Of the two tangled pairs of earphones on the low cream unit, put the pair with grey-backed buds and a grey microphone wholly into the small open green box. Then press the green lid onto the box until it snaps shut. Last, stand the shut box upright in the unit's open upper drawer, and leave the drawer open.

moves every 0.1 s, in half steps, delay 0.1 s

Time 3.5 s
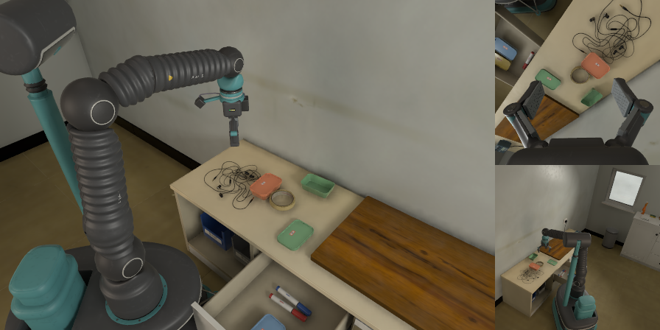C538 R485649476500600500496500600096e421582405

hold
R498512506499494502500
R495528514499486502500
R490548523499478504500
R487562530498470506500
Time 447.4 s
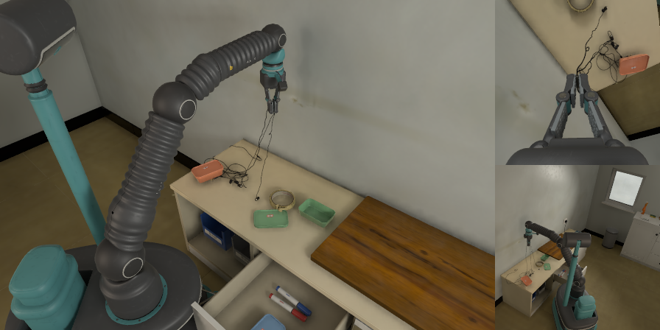C538 R516646513500600500405500470004e453602441

R486520492
R477528485
R490484487
R509438495
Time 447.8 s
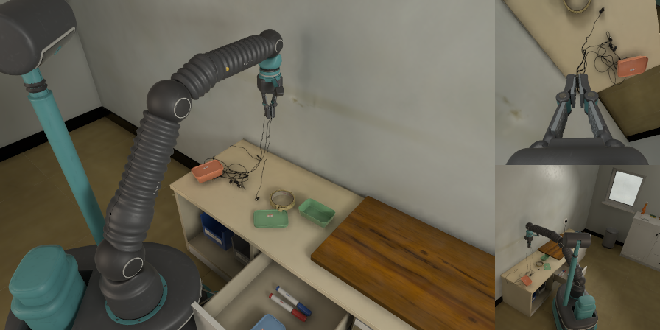C538 R513650511500600500405500470004e451599439

R504466495
R490514493
R496490492
R509442495
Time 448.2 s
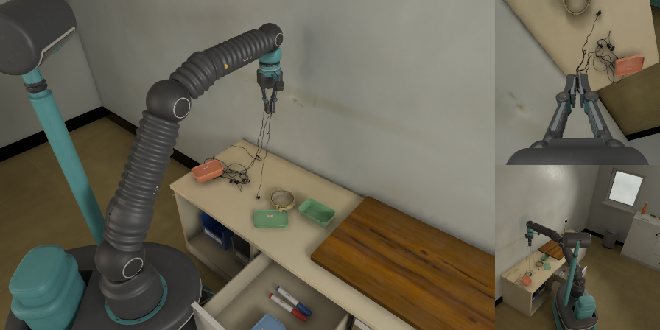C538 R513645510500600499405500470004e451599438

R504466495
R490514493
R498490493
R514438495
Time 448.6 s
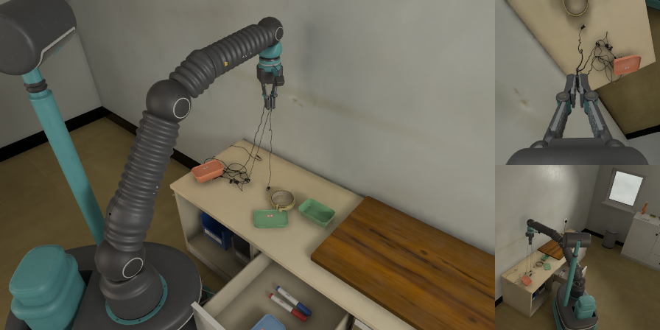C538 R513640509500600499405500470004e451599438

R514442498
hold
hold
R500500500
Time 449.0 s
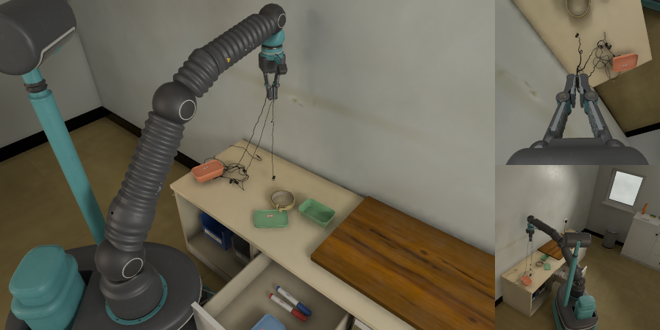C538 R515631509500600500405500470004e453601440

hold
hold
hold
hold
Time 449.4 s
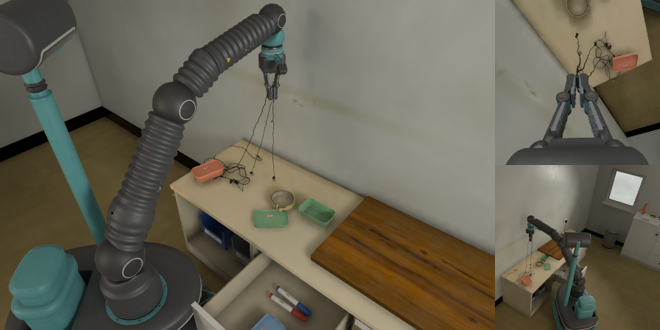C538 R515631509500600500405500470004e453601440

hold
hold
hold
hold
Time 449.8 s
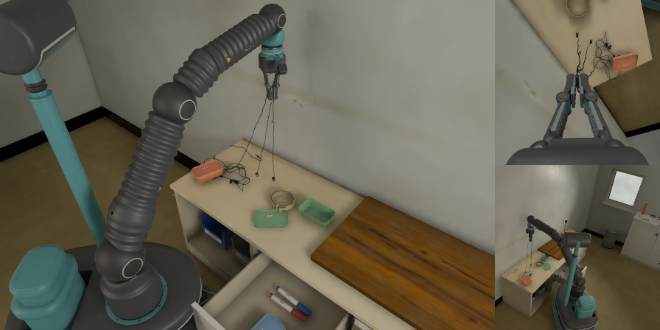C538 R515632509500600500405500470004e453601440

hold
hold
hold
hold
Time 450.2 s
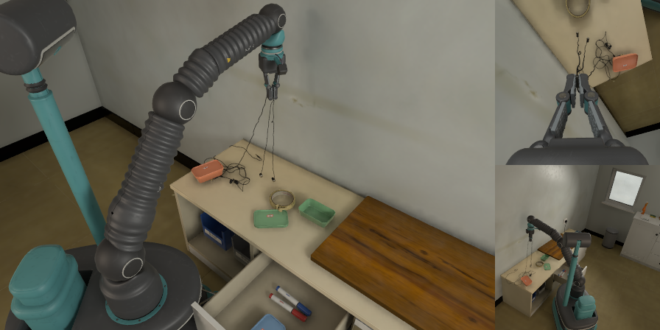C538 R515632509500600500405500470004e453601440

hold
hold
hold
hold
